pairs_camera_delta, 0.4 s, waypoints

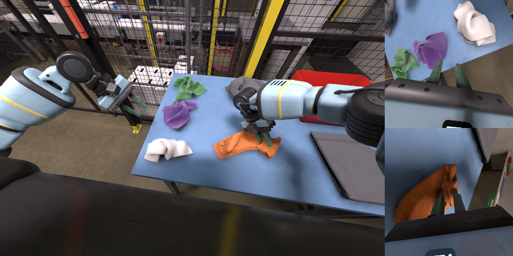R 307 63 534, 51 83 23, 47 -4 -88, 20. L -200 -71 492, 50 43 75, -65 76 0, 31. Base. Head 8 54. Camera 501, 0 -58 -81

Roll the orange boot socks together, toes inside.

R: position x=-16 y=-21 z=+0 rotation rx=+0.0 ry=-0.2 rz=-0.3 grip=+2 | L: position x=+0 y=+0 z=+0 | head pan=-0.1 tilt=+0.0
